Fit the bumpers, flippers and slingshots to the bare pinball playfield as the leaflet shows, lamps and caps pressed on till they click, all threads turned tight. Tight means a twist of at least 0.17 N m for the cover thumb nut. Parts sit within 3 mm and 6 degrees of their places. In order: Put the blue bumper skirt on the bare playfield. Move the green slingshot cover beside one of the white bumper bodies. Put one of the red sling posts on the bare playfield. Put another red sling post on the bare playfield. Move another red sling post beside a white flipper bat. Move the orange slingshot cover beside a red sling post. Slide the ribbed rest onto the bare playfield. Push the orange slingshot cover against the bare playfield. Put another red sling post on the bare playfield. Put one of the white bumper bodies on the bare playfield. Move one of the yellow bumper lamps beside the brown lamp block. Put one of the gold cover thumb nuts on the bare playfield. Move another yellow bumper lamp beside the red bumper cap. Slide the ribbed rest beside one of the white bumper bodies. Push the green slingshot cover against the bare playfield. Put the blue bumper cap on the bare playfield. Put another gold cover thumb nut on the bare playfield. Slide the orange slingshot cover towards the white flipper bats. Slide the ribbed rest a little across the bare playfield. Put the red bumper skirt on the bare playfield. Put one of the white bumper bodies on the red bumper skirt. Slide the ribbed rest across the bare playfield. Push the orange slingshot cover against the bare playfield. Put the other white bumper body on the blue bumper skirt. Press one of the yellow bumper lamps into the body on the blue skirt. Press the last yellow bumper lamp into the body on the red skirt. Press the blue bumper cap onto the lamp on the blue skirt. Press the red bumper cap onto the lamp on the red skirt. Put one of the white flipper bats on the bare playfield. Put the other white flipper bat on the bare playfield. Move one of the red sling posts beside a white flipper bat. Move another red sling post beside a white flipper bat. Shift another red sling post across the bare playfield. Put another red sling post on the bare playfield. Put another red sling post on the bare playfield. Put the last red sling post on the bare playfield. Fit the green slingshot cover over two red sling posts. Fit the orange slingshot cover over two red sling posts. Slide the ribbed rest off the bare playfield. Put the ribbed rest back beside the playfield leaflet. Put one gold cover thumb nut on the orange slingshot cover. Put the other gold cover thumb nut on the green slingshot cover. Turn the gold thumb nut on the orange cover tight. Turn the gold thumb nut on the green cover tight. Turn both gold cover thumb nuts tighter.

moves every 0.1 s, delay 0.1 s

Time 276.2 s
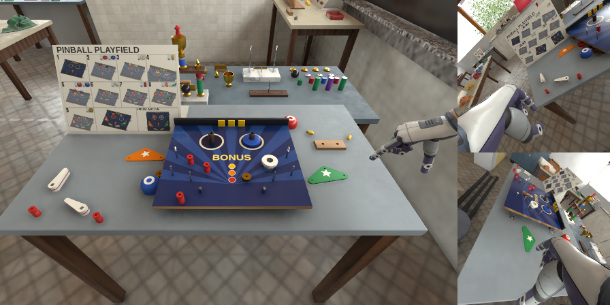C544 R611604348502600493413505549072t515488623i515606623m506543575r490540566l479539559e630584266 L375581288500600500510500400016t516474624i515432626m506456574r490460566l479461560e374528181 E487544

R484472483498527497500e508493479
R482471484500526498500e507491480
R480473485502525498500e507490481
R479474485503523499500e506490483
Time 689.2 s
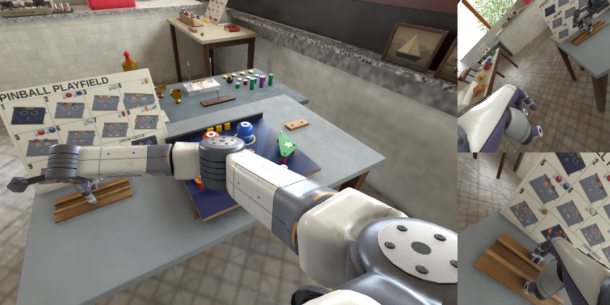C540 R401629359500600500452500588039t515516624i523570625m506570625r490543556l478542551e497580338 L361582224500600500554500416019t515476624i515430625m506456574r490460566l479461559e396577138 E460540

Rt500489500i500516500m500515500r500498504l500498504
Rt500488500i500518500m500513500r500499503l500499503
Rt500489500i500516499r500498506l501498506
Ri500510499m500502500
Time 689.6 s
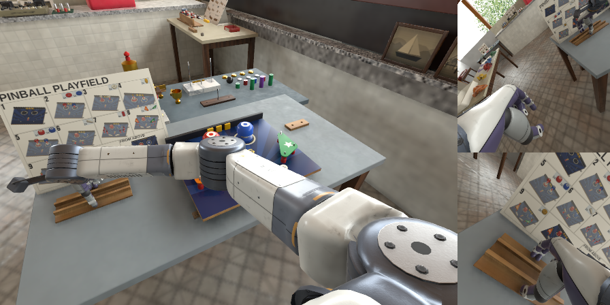C540 R401629359500600501452499588064t515505624i523586625m506583625r490541560l478540554e497580338 L361582224500600500554500416019t515476624i515430625m506456574r490460566l479461559e396577138 E460540

Ri501503500l500500503
Rt500505500i500497501m500499500r500500504l500500503
Rt500515500i500491501m500496500r500500502l500500501
Rt501522499i499488500m500492499r500501498l501500498
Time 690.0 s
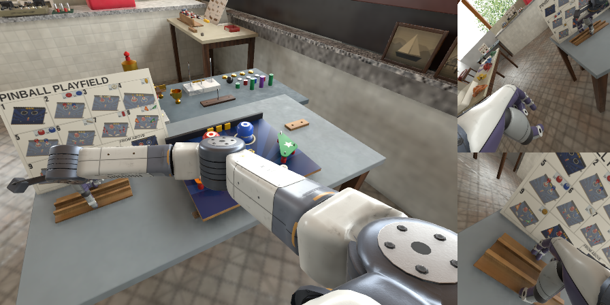C540 R401629359500600501452499588063t515506624i523587625m506582625r490540565l478539559e497580338 L361582224500600500554500416019t515476624i515430625m506456574r490460566l479461559e396577138 E460540

Rt501522499i500489500m500492499r500500497
Rt501516498i500492499m500496499r500500497
Rt500508499i500494500m500494500r500500497l500500498
Rt500503500l500500498
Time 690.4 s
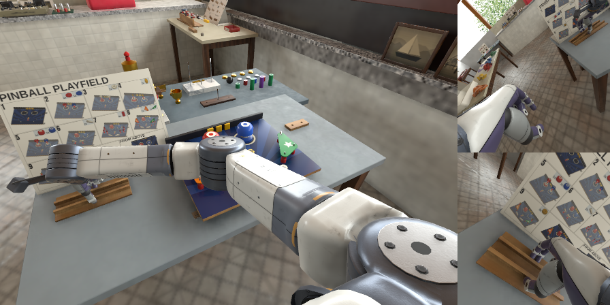C540 R401629359500600500452500588037t516523624i523575625m506574624r490541560l479540555e497580338 L361582224500600500554500416019t515476624i515430625m506456574r490460566l479461559e396577138 E460540

Rt500501500i500498500r500501497l500501498
R501502500t499500500m500497500l500501498
R501495500t500499500i500501500m500498500r500501500l500501499
R501486500t500499500r500500502l500500501
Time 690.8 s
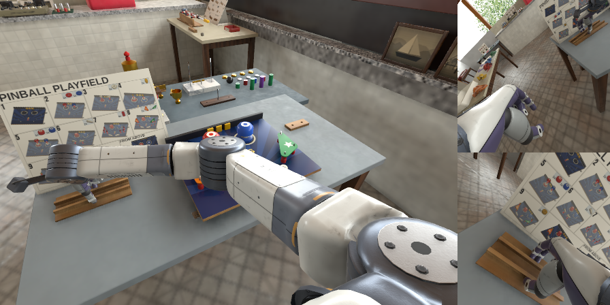C540 R402628358500600500452500588038t515521624i523574625m506573625r490541558l478541553e498580338 L361582224500600500554500416019t515476624i515430625m506456574r490460566l479461559e396577137 E460540

R500468500t500499500m500499500r500500503l501499502
R500454500t500492500i500507500m500505500r500499503l501499503
R499446500t500490500i500508500m500512500r500499505l500499504e498472506
R500449500r500499505l500499504
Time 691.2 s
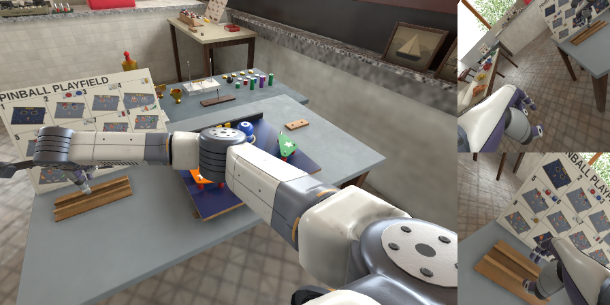C540 R402610359500600501452499588053t515513624i523582625m506580625r490540564l479539557e497573340 L361582224500600500554500416019t515476624i515430625m506456574r490460566l479461559e396577137 E460540

R499459500m500506500r500499503
R499472499r500500502
R500487499l500500501
hold
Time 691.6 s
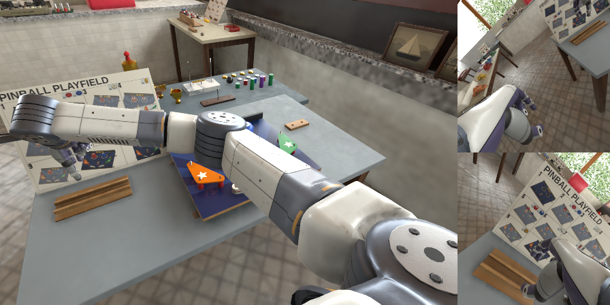C540 R401600358500600500452500588057t515510624i523583625m506583625r490540566l479539559e496566340 L361582224500600500554500416019t515476624i515430625m506456574r490460566l479461559e396577137 E460540

hold
hold
B499497498
B497488494
B495475487
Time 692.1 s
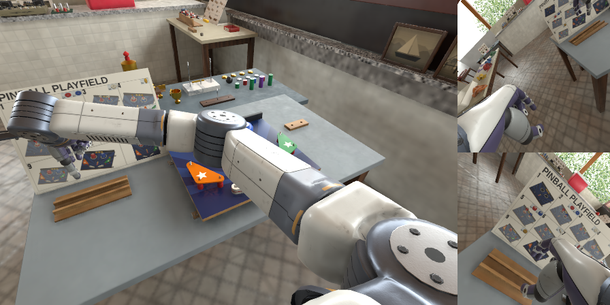C540 R402601359501600501452500588058t515510624i523583625m506583625r490540566l479539560e497566341 L361582224500600500554500416019t515476624i515430625m506456574r490460566l479461559e397577138 E460540

B492461481
R504500504 B490450475
B489443471
B490438468
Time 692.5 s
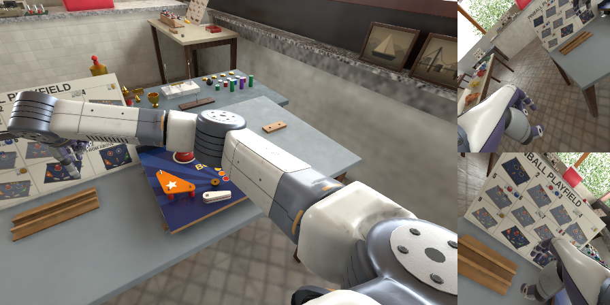C540 R402601359500600500452500588058t515510624i523583625m506583625r490540566l479539560e492566339 L361582224500600500554500416019t515476624i515430625m506456574r490460566l479461559e394577134 E460540

B491435467
B493437468
B494441470
B496449474
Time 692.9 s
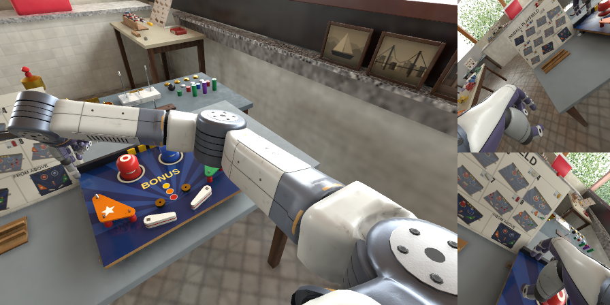C540 R401601358500600500452500588058t515510624i523583625m506583625r490540566l479539560e492566338 L361581224500600499554500416019t515476624i515430625m506456574r490460566l479461559e394577134 E460540

B498459479
B500472486
B500485492
hold
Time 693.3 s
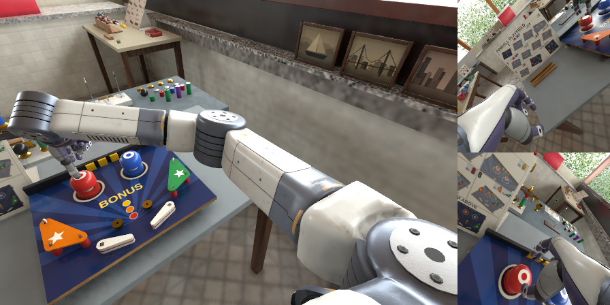C540 R401601358500600500452500588058t515510624i523583625m506583625r490540566l479539560e495566340 L361581224500600499554500416019t515476624i515430625m506456574r490460566l479461559e396577136 E460540

hold
hold
hold
hold
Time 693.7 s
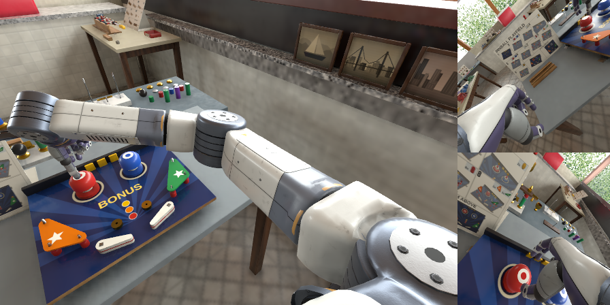C540 R402600359500600500452500588058t515510624i523583625m506583625r490540566l479539560e496566341 L361582224500600500554500416019t515476624i515430625m506456574r490460566l479461559e397577138 E460540

hold
hold
hold
hold
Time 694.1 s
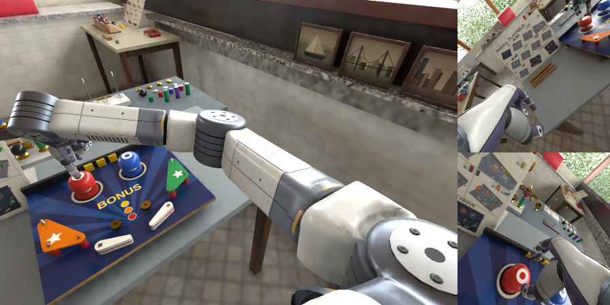C540 R402600359500600500452500588058t515510624i523583625m506583625r490540566l479539560e496566341 L361582224500600500554500416019t515476624i515430625m506456574r490460566l479461559e396577138 E460540

hold
E503500
E521502
E551506
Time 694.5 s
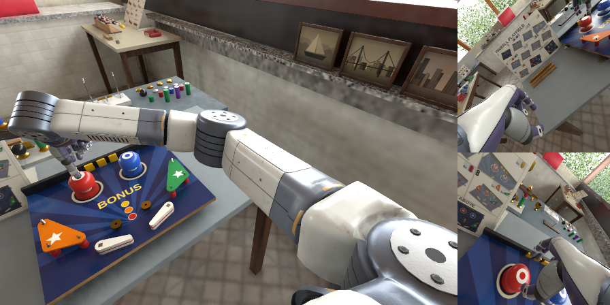C540 R404600360500600500453500588058t515510624i523583625m506583625r490540566l479539560e498566341 L361582227500600500553500415019t515476624i515430625m506456574r490460566l479461559e395577139 E461540

E584509
E604511
E604511
E583509
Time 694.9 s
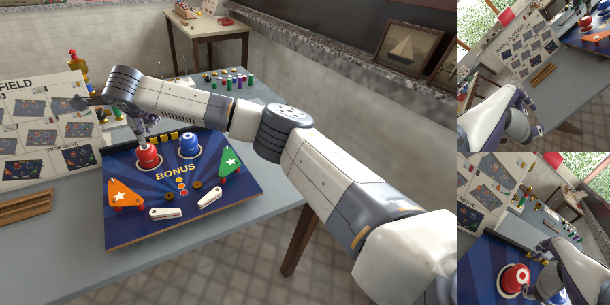C543 R466599388500600500494500600058t515510624i523583625m506583625r490540566l479539560e544565332 L372581284500600500513500401019t515476624i515430625m506456574r490460566l479461559e367576191 E486543

E551506
hold
hold
hold
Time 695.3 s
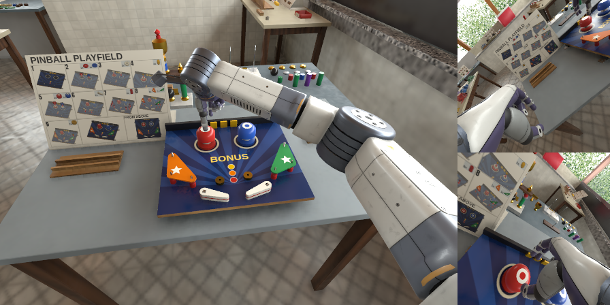C544 R486599391500600500506500600058t515510624i523583625m506583625r490540566l479539560e556565325 L380581300500600500501500400019t515476624i515430625m506456574r490460566l479461559e363576207 E493544

hold
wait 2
R501500494500497500500t500510500i500490500m500491500
R503499486500494500500t500504500i500498500m500499500r500500499
R507499474500488500500t500510500i500496500m500496500r500500498l500500498
